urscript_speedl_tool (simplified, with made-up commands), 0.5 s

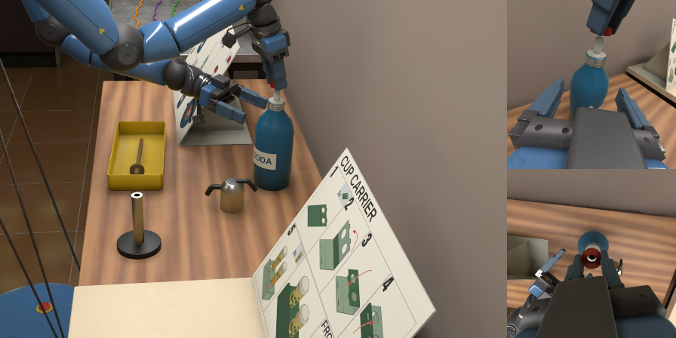R 79 620 1552, 24 97 11, 41 0 -91, 32. L 24 712 1588, 85 17 -50, -51 0 -86, 94. Base. Camera 894, 2 48 88, 100 -4 0

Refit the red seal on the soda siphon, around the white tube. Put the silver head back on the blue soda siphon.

right: speedl(in_tool([-0.006, 0.002, 0.019, 0.00, 0.00, 0.00]), a=5)
right: rq_move(181)
left: speedl(in_tool([-0.001, 0.001, 0.001, 0.00, 0.00, 0.00]), a=5)
left: rq_move(1)
set_base([0.000, 0.000, 0.000])
